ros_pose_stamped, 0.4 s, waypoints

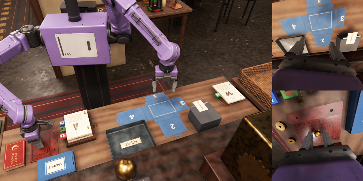R 537 -174 26, 0 0 -100, 97 25 0, 34. L 394 428 200, 0 0 -100, 8 100 0, 81. Base. Camera 1093 243 869, -72 5 -69, 7 100 0
right_pose: {position: {x: 0.5367, y: -0.1741, z: 0.0255}, orientation: {x: -0.611, y: -0.792, z: 0.000, w: 0.002}}
right_gripper: {position: 0.0341}
left_pose: {position: {x: 0.3942, y: 0.4279, z: 0.2000}, orientation: {x: 0.038, y: 0.999, z: 0.000, w: 0.000}}
left_gripper: {position: 0.0809}
base: {forward: 0.0000, left: 0.0000, turn_left: 0.000}

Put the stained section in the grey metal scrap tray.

right_pose: {position: {x: 0.5347, y: -0.1553, z: 0.0900}, orientation: {x: -0.605, y: -0.796, z: -0.001, w: 0.003}}
right_gripper: {position: 0.0386}
left_pose: {position: {x: 0.4027, y: 0.3884, z: 0.1928}, orientation: {x: 0.202, y: 0.979, z: 0.001, w: 0.000}}
left_gripper: {position: 0.0733}
base: {forward: -0.0001, left: 0.0000, turn_left: 0.000}
